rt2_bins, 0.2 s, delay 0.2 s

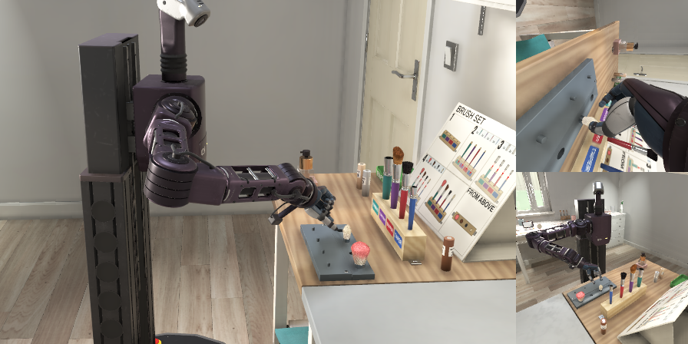R 443 -211 61, 70 8 -71, -12 99 0, 19, tips 12 18 104, 13 61 105, 5 36 63, -9 33 55, -18 33 50. Base. Camera 351 -1564 637, -5 95 -32, 100 6 1

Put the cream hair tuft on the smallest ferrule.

0 137 129 121 128 128 128 196 128 128 128 128 128 128 128 128 128 128 128 128 128 128 128 128 128 128
